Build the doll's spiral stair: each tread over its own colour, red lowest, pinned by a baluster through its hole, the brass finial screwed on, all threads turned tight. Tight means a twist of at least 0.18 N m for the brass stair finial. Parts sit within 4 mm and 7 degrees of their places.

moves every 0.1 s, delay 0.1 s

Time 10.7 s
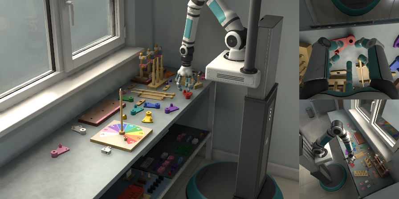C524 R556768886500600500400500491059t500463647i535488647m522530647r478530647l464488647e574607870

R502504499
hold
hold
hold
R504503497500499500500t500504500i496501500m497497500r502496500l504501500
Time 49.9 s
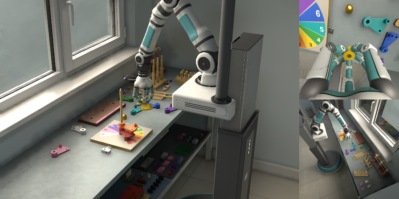C524 R488749803500600500587500550026t500479646i520493646m513517646r488516646l480493646e529599770

R490472481500482500500
R490472481499482500500
R490473482499482500500
R490474482500482500500
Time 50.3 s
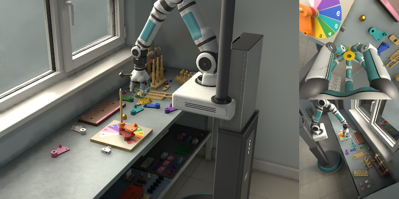C524 R483737794500600500570500571026t500479646i520493646m513517646r488516646l480493646e534592760

R490474482500482500500
R490474481499483500500
R490474481499483500500
R490474481500482500500
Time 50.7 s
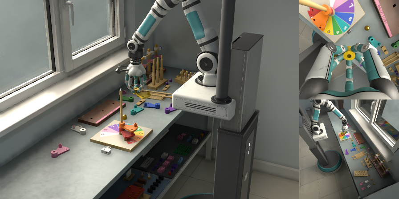C524 R479726786500600500549500587026t500479646i520493646m513517646r488516646l480493646e539588753

R490474481500482500500
R490474481499483500500
R489475480499483500500
R488475479500482500500
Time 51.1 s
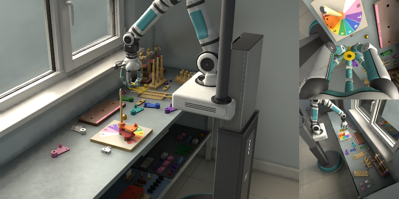C524 R473714777500600500523500597026t500479646i520493646m513517646r488516646l480493646e544585747

R488475477500482500500
R488475476499482500500
R487478475499483500500
R487481476500485500500
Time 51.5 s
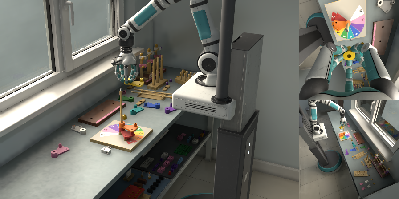C524 R467704766500600500496500600026t500479646i520493646m513517646r488516646l480493646e548583742

R488488479500487500500
R490493482499490501500
R494499487499494500500
R497501493500496500500
